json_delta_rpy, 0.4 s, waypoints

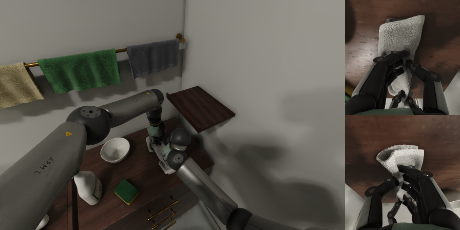R 526 -55 56, 24 15 -96, -43 90 3, 3, tips 0 -15 144, 23 0 145, 0 6 147, -23 -2 145. L 646 -1 57, 2 -2 -100, 36 -93 3, 4, tips 0 16 143, 23 2 145, 0 -6 146, -23 0 145. Base. Head -8 42. Camera 139 -12 707, 73 -10 -67, -14 -99 0

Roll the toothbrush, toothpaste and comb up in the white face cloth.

{"right": {"position": {"x": 0.1, "y": -0.3, "z": 14.2}, "rotation": {"roll": -0.5, "pitch": -0.4, "yaw": -0.1}, "grip": 0.00, "thumb": {"thumb_x": 0.0, "thumb_y": 7.4, "thumb_z": -3.0}, "index": {"index_x": 0.0, "index_y": -0.8, "index_z": -0.1}, "middle": {"middle_x": 0.0, "middle_y": -5.6, "middle_z": -2.3}, "ring": {"ring_x": 0.0, "ring_y": -1.4, "ring_z": -0.7}}, "left": {"position": {"x": -0.4, "y": -0.8, "z": 14.1}, "rotation": {"roll": -1.7, "pitch": -0.5, "yaw": -0.1}, "grip": 0.00, "thumb": {"thumb_x": 0.0, "thumb_y": -5.7, "thumb_z": -2.0}, "index": {"index_x": 0.0, "index_y": 0.9, "index_z": -0.4}, "middle": {"middle_x": 0.0, "middle_y": 5.4, "middle_z": -2.0}, "ring": {"ring_x": 0.0, "ring_y": 2.0, "ring_z": -0.7}}}
